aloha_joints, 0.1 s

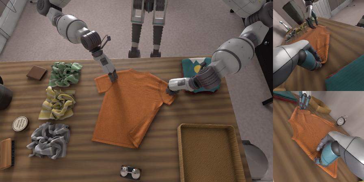R joints 50 58 -49 133 41 -61 23, 518 -138 801, 0 0 -100, 76 65 0, 26, tips 22 35 153, 30 83 154, 6 81 154. L joints 59 64 -48 111 94 -63 -53, 568 262 802, -1 0 -100, -10 99 1, 0, tips 21 -50 154, 29 -67 155, 6 -64 154. Torso joints 446. Base. Camera 964 157 1641, -39 -13 -91, -19 98 -6
[1.029, 1.112, -0.832, 1.934, 1.645, -1.102, -0.927, 0.00, 0.021, -0.050, 0.154, 0.029, -0.067, 0.155, 0.006, -0.064, 0.154, 0.881, 1.008, -0.862, 2.314, 0.711, -1.063, 0.408, 0.22, 0.022, 0.035, 0.153, 0.030, 0.083, 0.154, 0.006, 0.081, 0.154, 0.446, 0.000, 0.000, 0.000]

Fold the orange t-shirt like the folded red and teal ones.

[1.035, 1.114, -0.834, 1.945, 1.632, -1.108, -0.911, 0.00, 0.026, -0.089, 0.135, 0.029, -0.040, 0.142, 0.007, -0.054, 0.148, 0.884, 1.009, -0.860, 2.317, 0.716, -1.068, 0.409, 0.22, 0.022, 0.036, 0.152, 0.030, 0.084, 0.154, 0.006, 0.082, 0.154, 0.446, 0.000, 0.000, 0.000]
